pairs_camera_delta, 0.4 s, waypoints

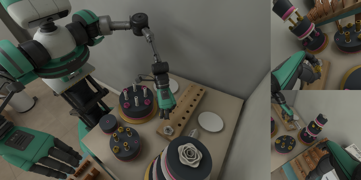R -211 179 369, 11 70 71, 96 10 -25, 96, tips 15 -12 123, 21 106 124, 4 106 125, -13 107 122, -28 104 102. L 131 115 653, 11 69 72, -15 -70 70, 20, tips 14 -27 125, 25 -62 126, 6 -63 125, -10 -41 57, -22 -41 52. Base. Camera 678, -11 -69 -71

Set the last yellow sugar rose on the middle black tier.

R: position x=+0 y=+0 z=+0 rotation rx=+0.0 ry=+0.0 rz=+0.0 thumb thumb_x=+0 thumb_y=+0 thumb_z=+0 | L: position x=-76 y=+48 z=-47 rotation rx=+0.7 ry=+6.1 rz=+7.0 grip=-15 thumb thumb_x=+2 thumb_y=-12 thumb_z=-3 index index_x=-2 index_y=+7 index_z=-2 middle middle_x=+0 middle_y=+4 middle_z=-1 ring ring_x=+0 ring_y=+0 ring_z=-1 little little_x=+0 little_y=+0 little_z=+0 | base forward=+0 left=+0 turn_left=+0.0
